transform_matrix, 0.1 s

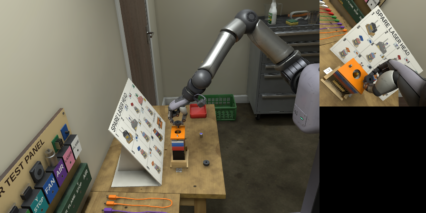R 550 -92 167, 0 0 -100, 99 -14 0, 10, tips 13 23 104, 14 55 105, 5 37 55, -9 35 49. Base. Camera 586 770 734, 3 -87 -49, -100 2 -10
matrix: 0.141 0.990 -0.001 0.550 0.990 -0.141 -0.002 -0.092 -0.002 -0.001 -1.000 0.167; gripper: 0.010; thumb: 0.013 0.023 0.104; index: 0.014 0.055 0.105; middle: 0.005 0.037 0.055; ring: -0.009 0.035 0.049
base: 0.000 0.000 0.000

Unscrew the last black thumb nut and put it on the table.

matrix: 0.141 0.990 0.000 0.550 0.990 -0.141 -0.002 -0.092 -0.002 0.000 -1.000 0.167; gripper: 0.000; thumb: 0.013 0.033 0.101; index: 0.015 0.045 0.102; middle: 0.005 0.037 0.053; ring: -0.009 0.036 0.047
